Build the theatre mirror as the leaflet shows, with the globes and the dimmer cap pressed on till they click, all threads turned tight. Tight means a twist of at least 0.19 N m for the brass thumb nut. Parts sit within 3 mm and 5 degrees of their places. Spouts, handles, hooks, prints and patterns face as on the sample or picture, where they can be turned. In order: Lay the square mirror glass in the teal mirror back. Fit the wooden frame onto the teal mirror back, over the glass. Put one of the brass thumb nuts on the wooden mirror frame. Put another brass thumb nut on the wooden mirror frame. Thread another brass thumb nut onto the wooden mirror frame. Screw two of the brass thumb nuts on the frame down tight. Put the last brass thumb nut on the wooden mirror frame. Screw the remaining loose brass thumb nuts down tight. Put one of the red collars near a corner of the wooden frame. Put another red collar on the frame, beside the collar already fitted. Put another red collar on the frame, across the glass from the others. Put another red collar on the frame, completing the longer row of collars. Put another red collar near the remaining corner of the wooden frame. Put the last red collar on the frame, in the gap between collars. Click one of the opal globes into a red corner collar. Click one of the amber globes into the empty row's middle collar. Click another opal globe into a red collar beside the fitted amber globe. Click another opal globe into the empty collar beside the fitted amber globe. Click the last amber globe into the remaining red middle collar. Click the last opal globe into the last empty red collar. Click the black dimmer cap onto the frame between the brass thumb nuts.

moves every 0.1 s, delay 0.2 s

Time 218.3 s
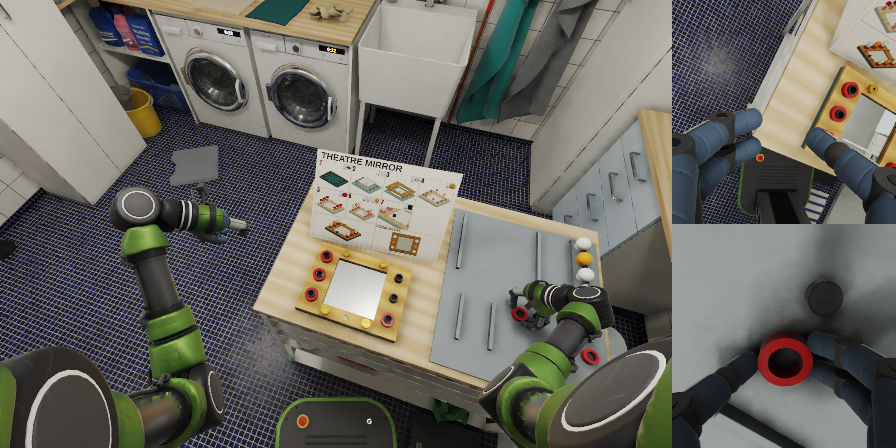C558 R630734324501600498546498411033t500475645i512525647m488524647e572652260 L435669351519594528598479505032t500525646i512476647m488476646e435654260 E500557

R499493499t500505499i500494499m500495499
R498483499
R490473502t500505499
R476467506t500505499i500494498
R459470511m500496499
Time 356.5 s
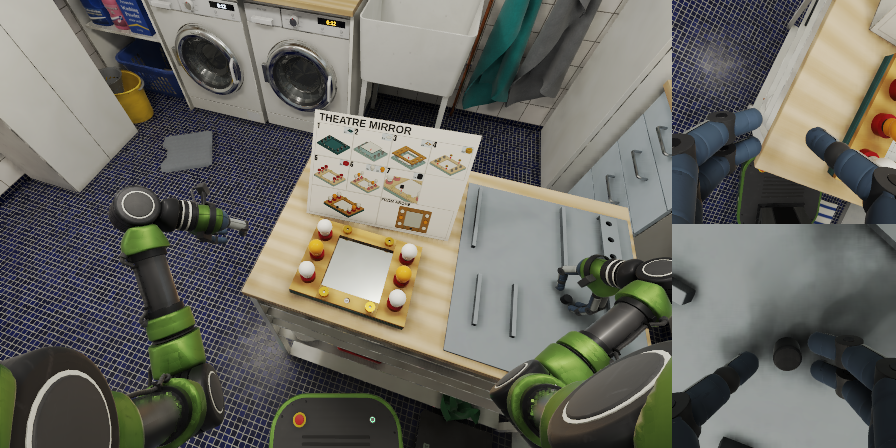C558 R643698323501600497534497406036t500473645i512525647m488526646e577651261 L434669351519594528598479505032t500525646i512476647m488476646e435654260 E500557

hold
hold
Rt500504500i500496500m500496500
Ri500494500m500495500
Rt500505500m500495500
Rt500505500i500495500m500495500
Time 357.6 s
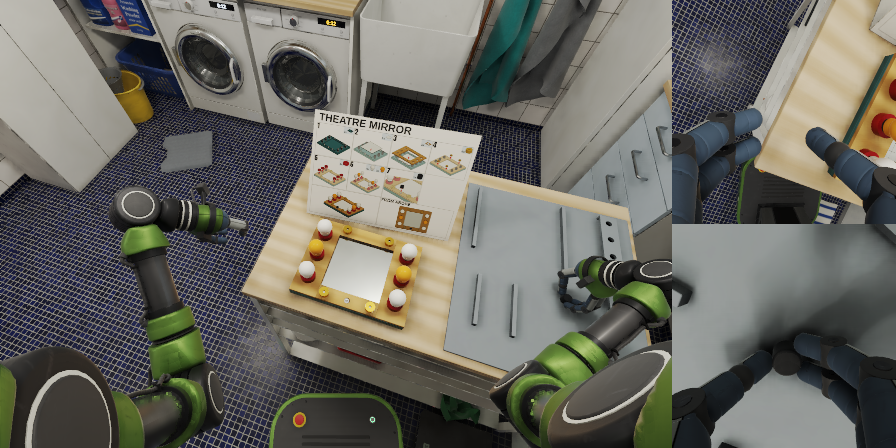C558 R643699324501600497534497406014t500484645i512515646m488516646e577651261 L434669351519594528598479505032t500525646i512476647m488476646e435654260 E500557

R499488499t500517492i500485494m500486495
R499476499m500486495
R496458499500499500500
R491446499t500516493
R478442499500497500500
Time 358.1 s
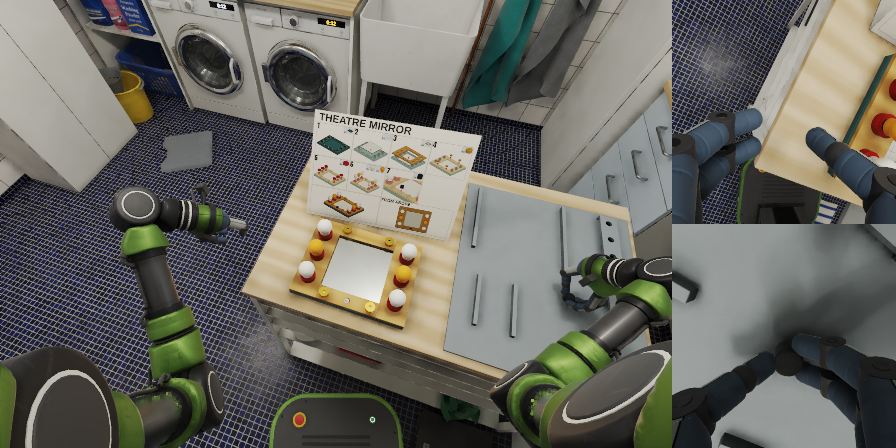C558 R642693323501600497534497406012t500486644i512514646m488515646e577650261 L434669351519594528598479505032t500525646i512476647m488476646e435654260 E500557

R463446498500495500500
R447460498500493500500
R436475497500491500500
R429488498500490500500
R427495497500490500500
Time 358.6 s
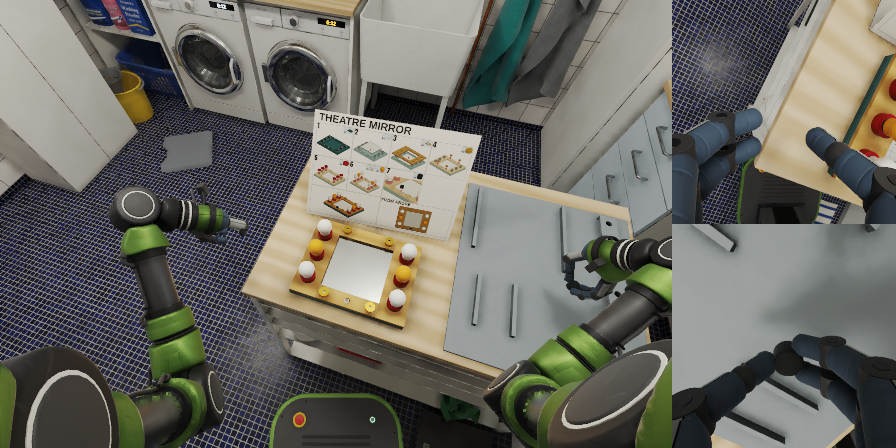C558 R628674323502600498540497409012t500486644i512514646m488515646e572652259 L434669351519594528598479505032t500525646i512476647m488476646e435654260 E500557

R426498497499490501500
R426499497500490501500t500515493
R426499498500490501500
R427499498500490501500
R427499497500490501500
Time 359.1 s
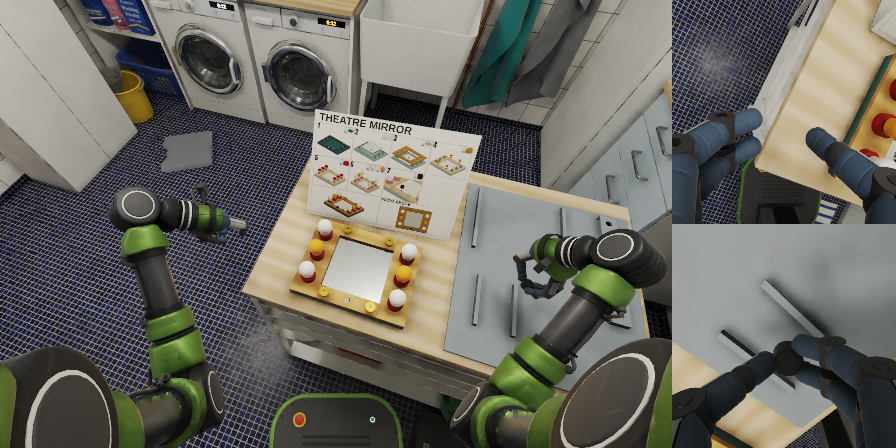C558 R599673323502600498553497415012t500486644i512514646m488515646e557655250 L435669351519594528598479505032t500525646i512476647m488476646e435654260 E500557

R427500497500490501500
R426500497500490501500
R426500497500490501500
R427500497500491501500
R427500498501491501500
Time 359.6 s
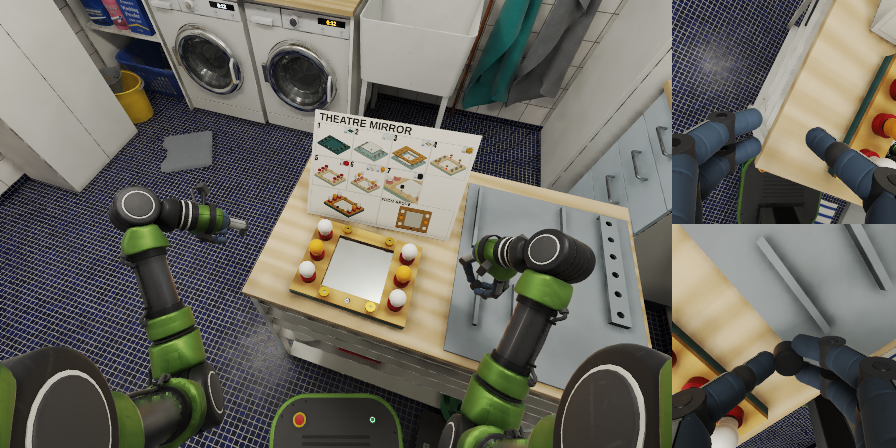C558 R570673322503600497564496423012t500486644i512514646m488515646e550655239 L435669351519594528598479505032t500525646i512476647m488476646e435654260 E500557

R427500498501490501500
R427500498500490501500
R427499498500490501500
R426499498500490501500
R426499498500490501500
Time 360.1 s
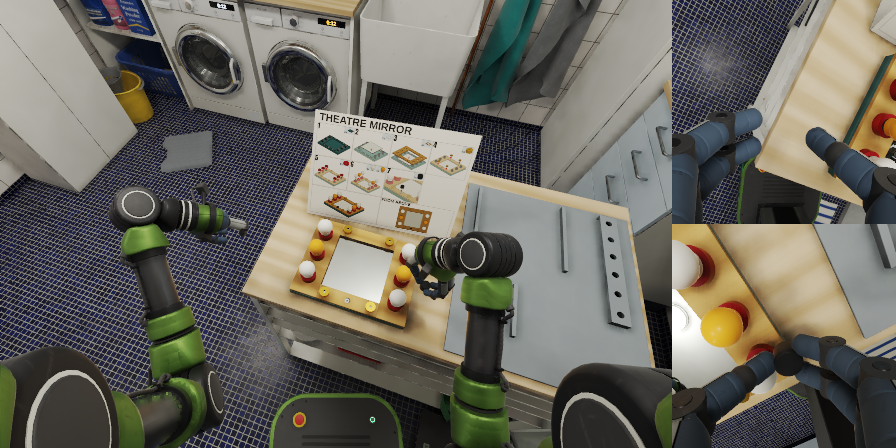C558 R541673322503600498573496432012t500486644i512514646m488515646e552655234 L435669351519594528598479505032t500525646i512476647m488476646e436654261 E500557

R426501498500490501500
R428505498501490501500
R431512498501491501500
R446527499500493501500
R463541499
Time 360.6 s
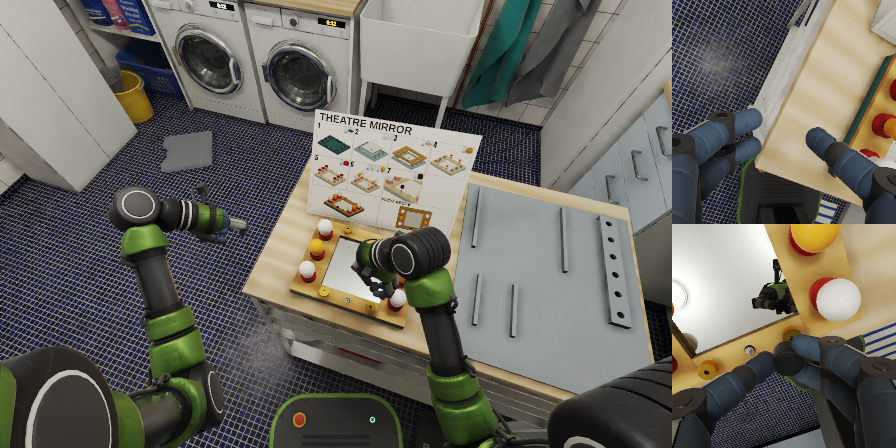C558 R513674321503600498582496443012t500486644i512514646m488515646e554655239 L435669351519594528598479505032t500525646i512476647m488476646e436654260 E500557

R481545499500498501500
R492539499
R499524499t500514494m500486494
R500512499
hold
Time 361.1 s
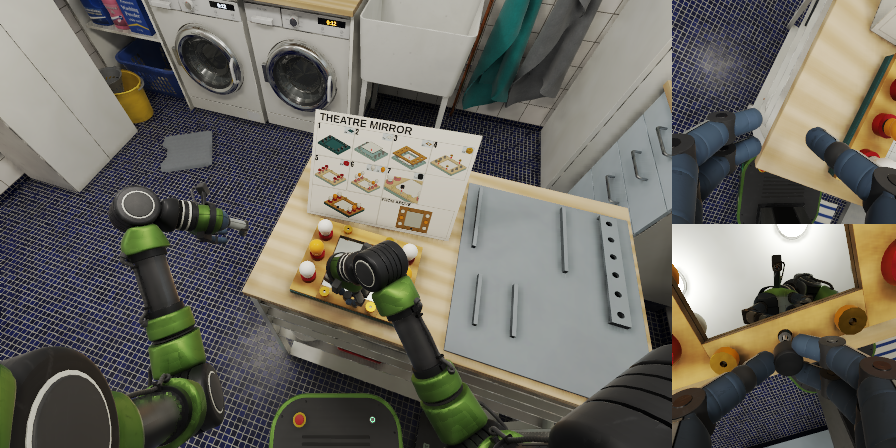C558 R503689321503600498584497446012t500486644i512514646m488515646e555655239 L435669351519594528598479505032t500525646i512476647m488476646e436654260 E500557

R500501500
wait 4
R501499499
R502500500
hold
hold
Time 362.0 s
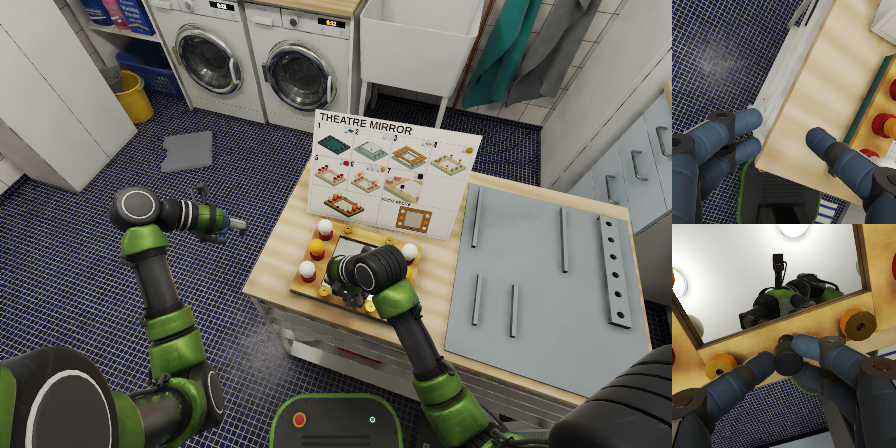C558 R503690321502600498584497446012t500486644i512514646m488514646e555655238 L435669351519594528598479505032t500525646i512476647m488476646e436654260 E500557

hold
R500499499
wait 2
R501501499501500501500
R501503499502500502500
R501505499502500503500
hold
R500503499
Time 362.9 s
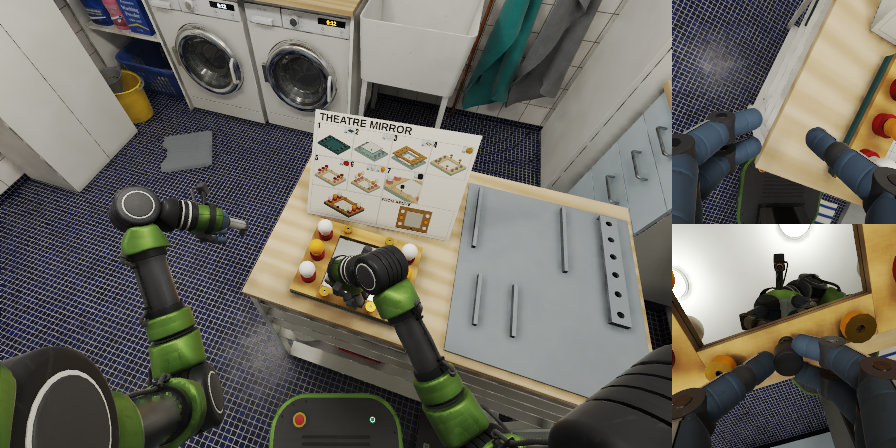C558 R503691321501600499584498446012t500486644i512514646m488514646e556655237 L435669351519594528598479505032t500525646i512476647m488476646e436654260 E500557

R500501498
R500501498
R501500498
R502500499
R502500500
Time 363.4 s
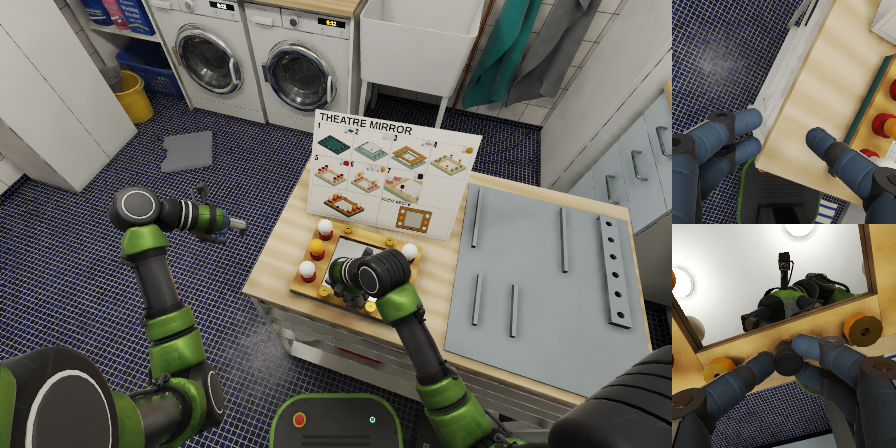C558 R503692321500600500584500446012t500486644i512514646m488514646e556655236 L435669351519594528598479505032t500525646i512476647m488476646e436654260 E500557

R501503500
R500505499
R500505499
hold
R500501499
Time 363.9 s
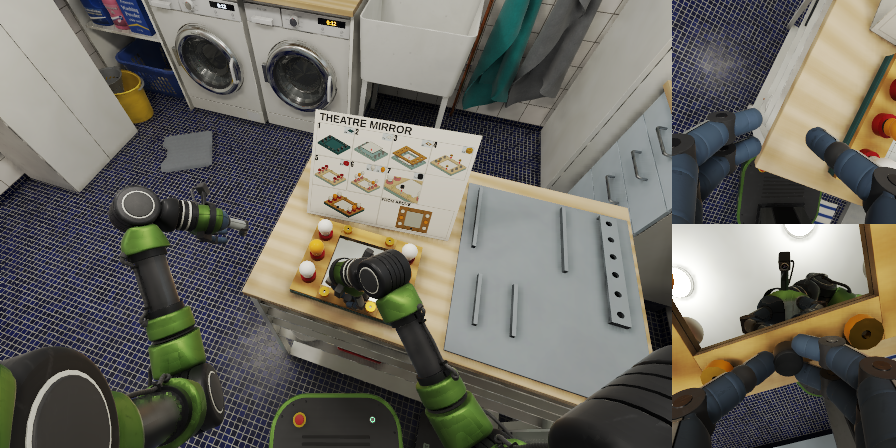C558 R503693321500600500584500446011t500486644i512514646m488514646e557655236 L435669351519594528598479505032t500525646i512476647m488476646e436654260 E500557

hold
hold
Rt500507497i500492497m500492497
Rt500499500i500499500m500499500
Rt500499500i500502500m500502500
Rt500498500i500503500m500503500
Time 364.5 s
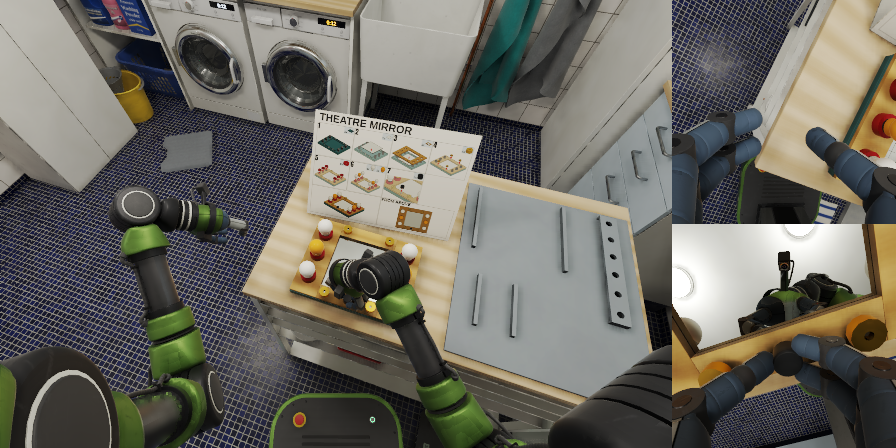C558 R503694321500600500584500446013t500485644i512514646m488515646e557655236 L435669351519594528598479505032t500525646i512476647m488476646e436654260 E500557

Rt500497500i500504500m500504500
hold
Ri500503500m500503500
Rt500498500i500503500m500503500
Rt500497501i500503500
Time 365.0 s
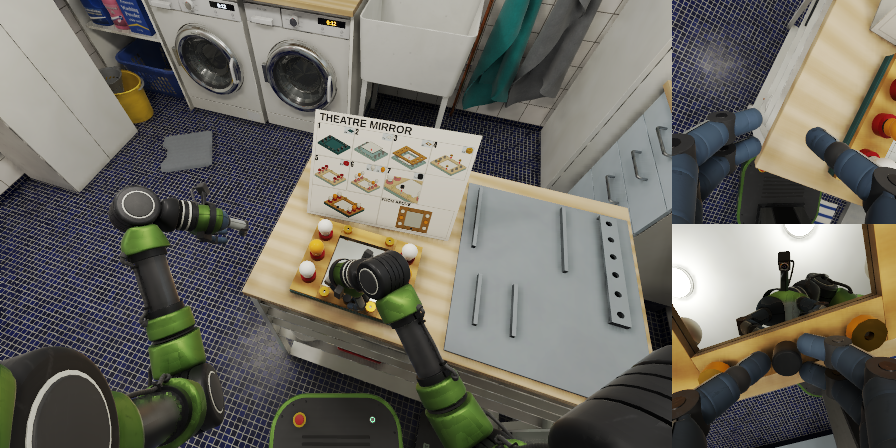C558 R503694321500600500584500446022t500481644i512520646m488520646e557655236 L435669351519594528598479505032t500525646i512476647m488476646e436654260 E500557

R500499499t500497501
R500494499
R500485499
R505481496t500499500
R514486490
R518495487
R515504489
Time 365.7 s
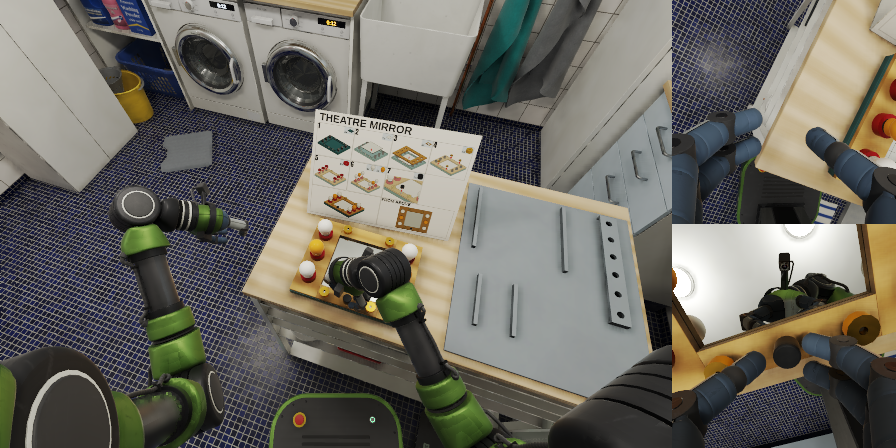C558 R504690321500600500584500446027t500478645i512522646m488521646e557655235 L435669351519594528598479505032t500525646i512476647m488476646e436654260 E500557

R509509494
R504512497
R502514498
R502517498t500499501
R503519497m500501501
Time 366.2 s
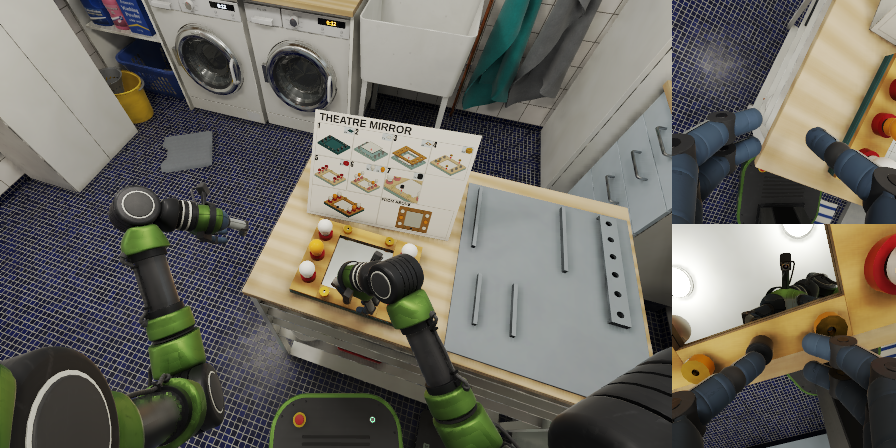C558 R508690319499600501584502446027t500478644i512522646m488521646e558654232 L435669352519594528598479505032t500525646i512476647m488476646e436654261 E500557

R504519497498500498500t500498502
Rt500497503
Rt500496504
R504514497
R504507497t500495505
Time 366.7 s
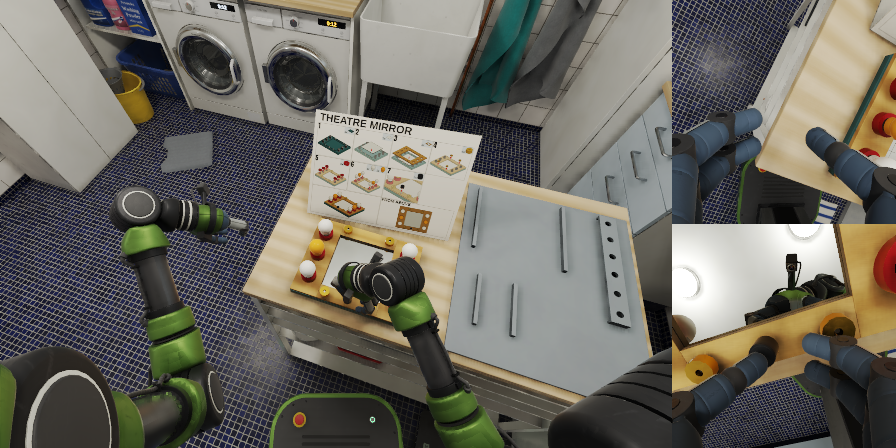C558 R507691320497600503584504446026t500479643i512522646m488522647e559654232 L435669352519594529598479505032t500525646i512476647m488476646e436654261 E500557

R504500497
R503494498t500494504
R497493502
R486495508
R482500511
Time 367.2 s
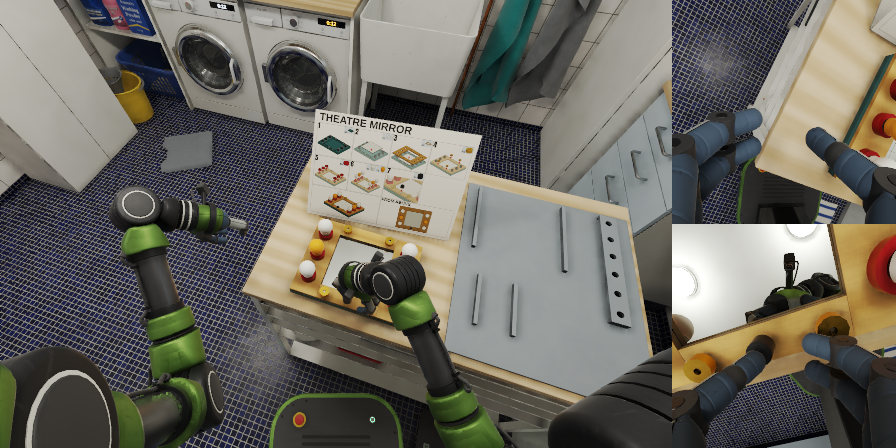C558 R508690318498600502584502446028t500477647i512522646m488522647e558654231 L435669352519594528598479505032t500525646i512476647m488476646e436654261 E500557

R485505508t500502498
R493511504t500503498
R498513500t500503498
R500512499
hold
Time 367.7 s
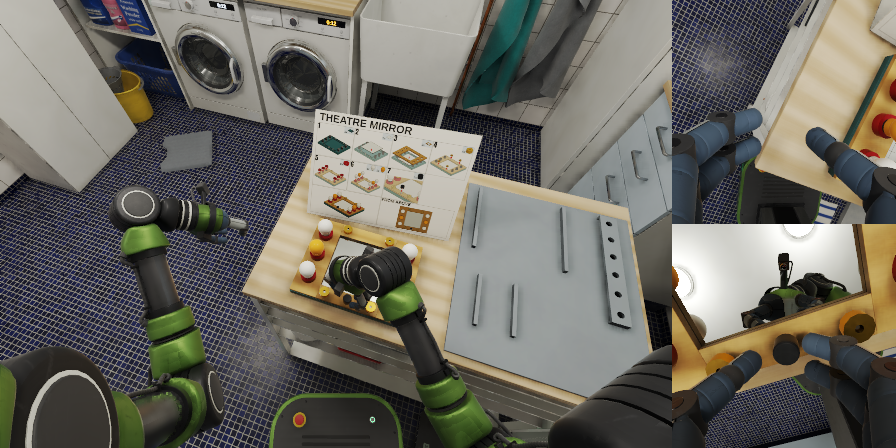C558 R503691321500600500584500446029t500476646i512522646m488522647e556655236 L435669351519594528598479505032t500525646i512476647m488476646e436654260 E500557

hold
hold
hold
R501500499t500505500i500497501m500495500
Rt500506500i500496501m500494500
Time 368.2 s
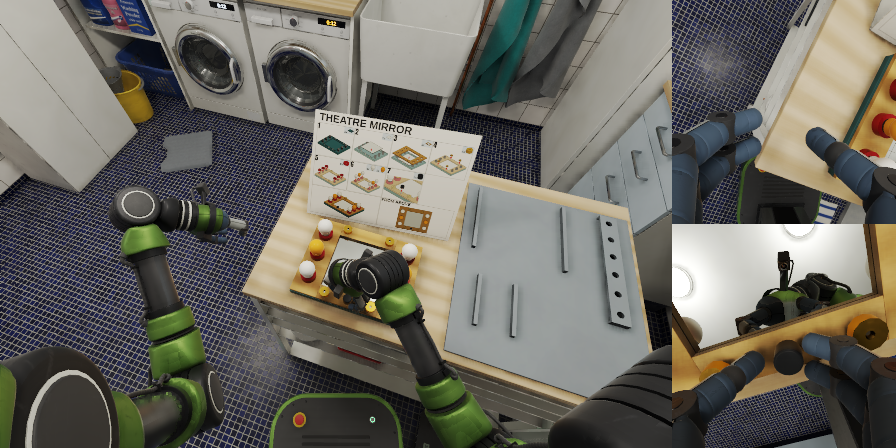C558 R503694321500600500584500446028t500477646i512522646m488522647e556655236 L435669351519594528598479505032t500525646i512476647m488476646e436654260 E500557

Rt500506499i500495500
Rt500505500i500494500m500495500
Rt500507497i500494498m500494498
Rt500514494i500489496m500489496
Rt500516493i500488495m500487495
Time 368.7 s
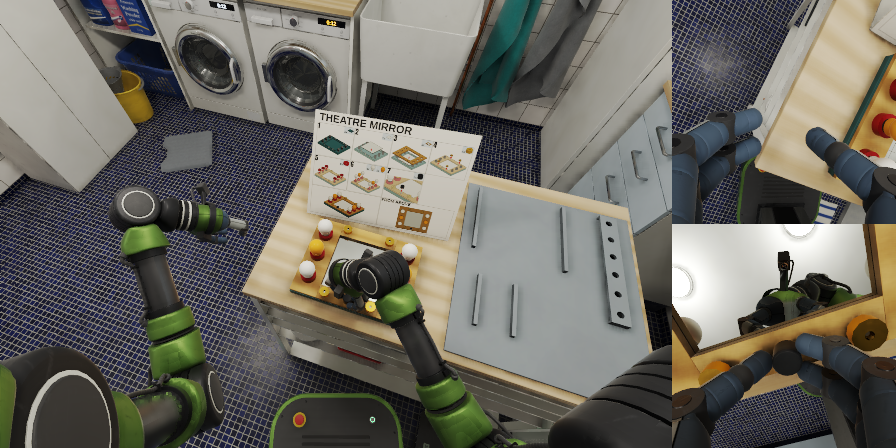C558 R503694321500600500584500446015t500484646i512516647m488516647e556655236 L435669351519594528598479505032t500525646i512476647m488476646e436654260 E500557

R500499499t500513495i500490496m500489496
Ri500489496
R500498499
R500498499i500490496
R500498499
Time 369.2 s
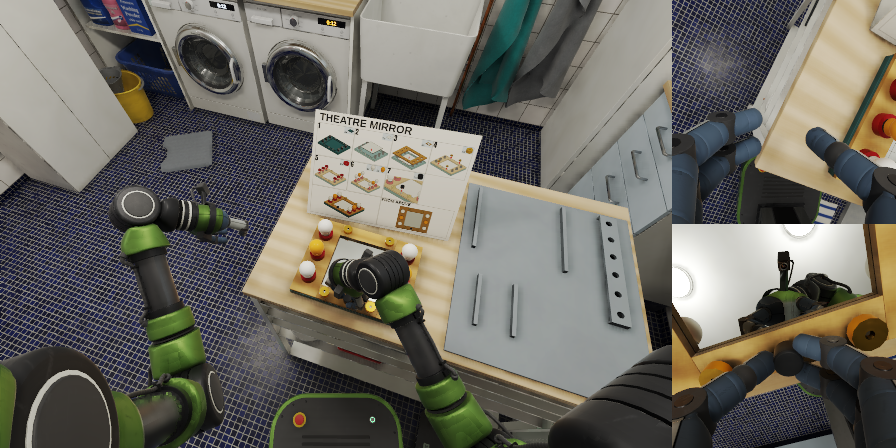C558 R503693321500600500584500446012t500486644i512515646m488515646e556655236 L435669351519594528598479505032t500525646i512476647m488476646e436654260 E500557

hold
Rt500511495m500490496
hold
Rt500511496
Rt500512495
Rt500509496i500492497m500492497
Rt500503499i500497499m500497499
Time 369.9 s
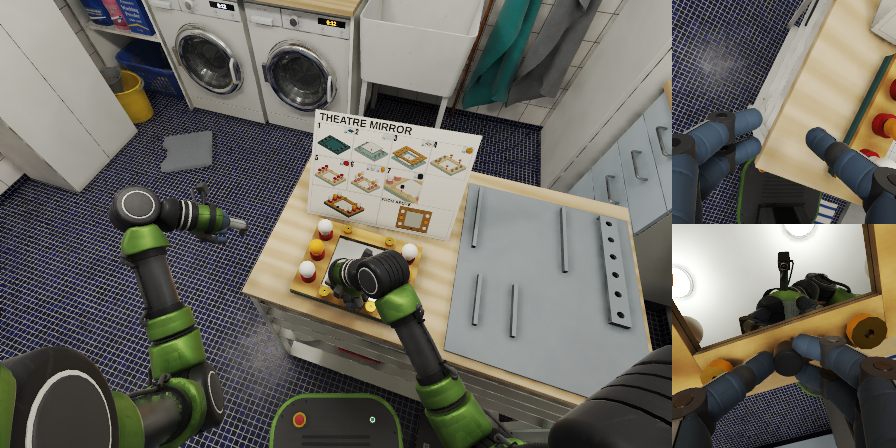C558 R503693321500600500584500446012t500486644i512515646m488514646e556655236 L435669351519594528598479505032t500525646i512476647m488476646e436654260 E500557

Rt500499500i500501500m500501500
R501499499t500498500i500502500m500502500
Rt500497500i500504500m500503500
Rt500496500i500504500m500504500
Rt500495500i500505500m500506500
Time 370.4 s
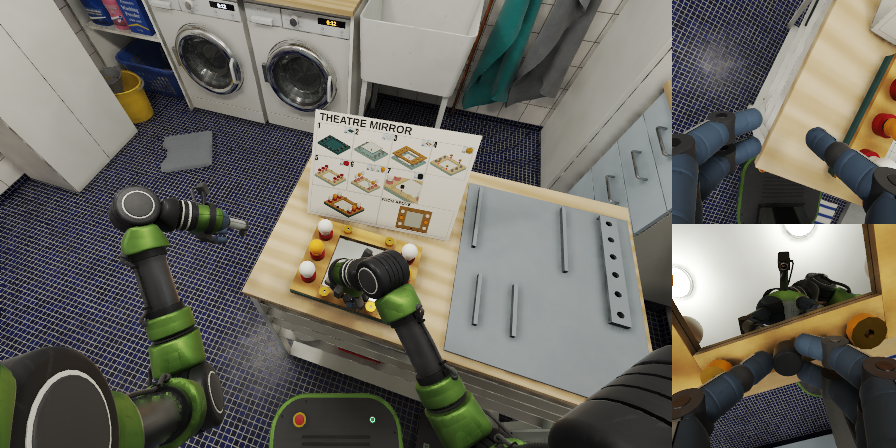C558 R503693321500600500584500446017t500483645i512517646m488517646e556655236 L435669351519594528598479505032t500525646i512476647m488476646e436654260 E500557

Rm500504500
hold
Rt500498501
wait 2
R500498499
R500491499
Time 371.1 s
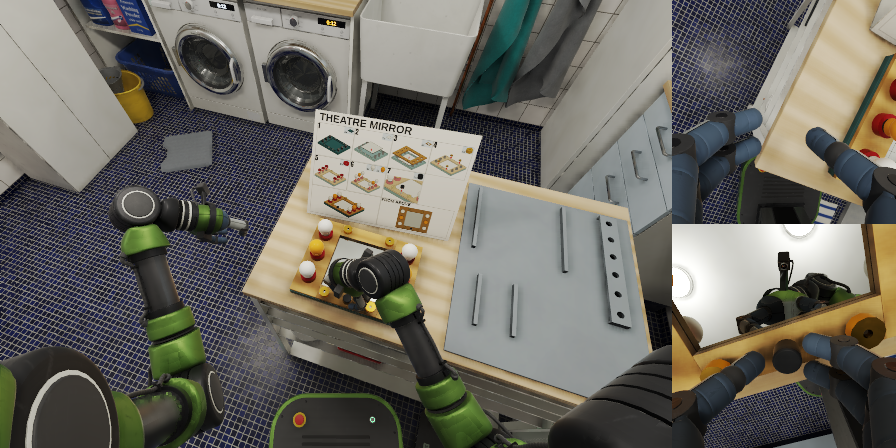C558 R503693321500600500584500446028t500477646i512522646m488522646e556655236 L435669351519594528598479505032t500525646i512476647m488476646e436654260 E500557

R502484498
R510485493
R518491488
R517500488
R512507492
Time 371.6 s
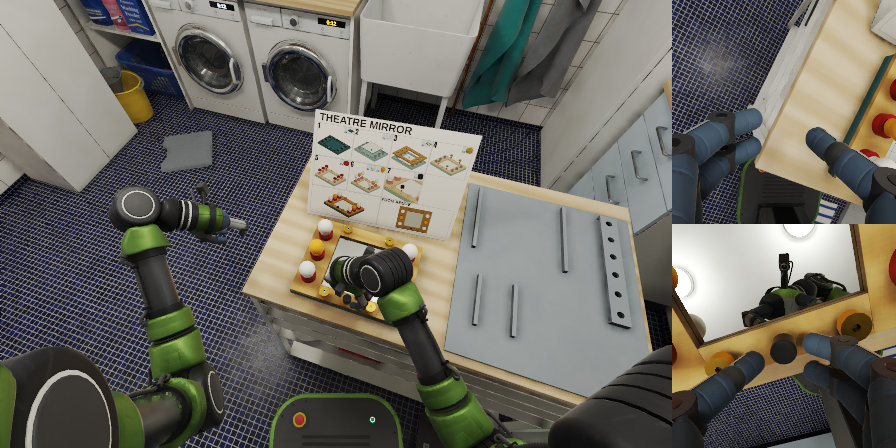C558 R505689320500600500584500446028t500477646i512522646m488522646e557655235 L435669351519594528598479505032t500525646i512476647m488476646e436654260 E500557

R506512496
R502515498
R502519498
R503522497
R504522496
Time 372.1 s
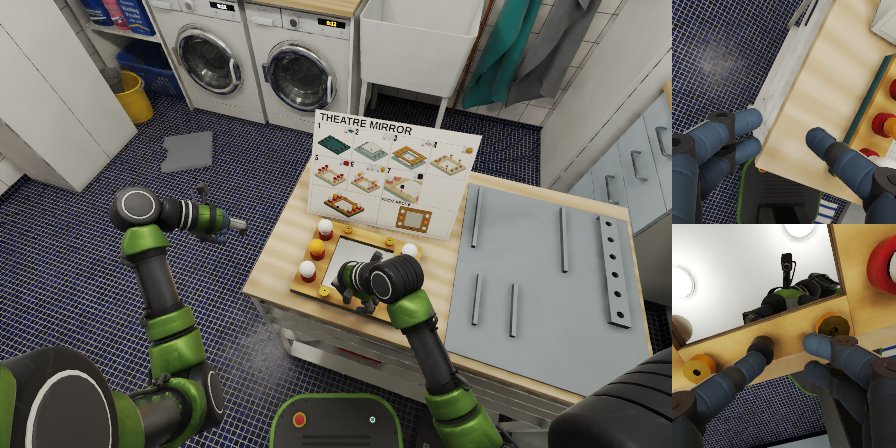C558 R508691319498600502584502446027t500478644i512522646m488522646e558655232 L435669352519594528598479505032t500525646i512476647m488476646e436654261 E500557

R505523496
Rt500496503
R505520496t500495504
R505513496t500494505
R505504496
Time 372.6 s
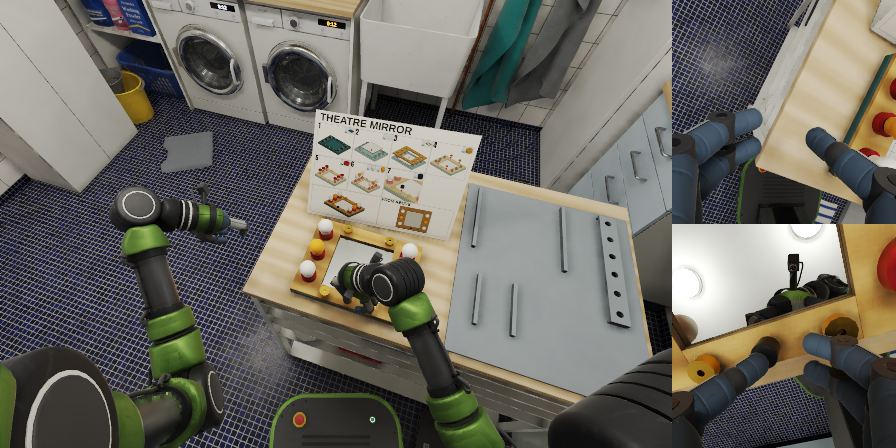C558 R507691320496600504584505446025t500480642i512522646m488522646e559654232 L435669352519594529598479505032t500525646i512476647m488476646e436654262 E500557

R504497497t500494506
R501492499t500494505
R492493505
R483497510
R483502510t500500499
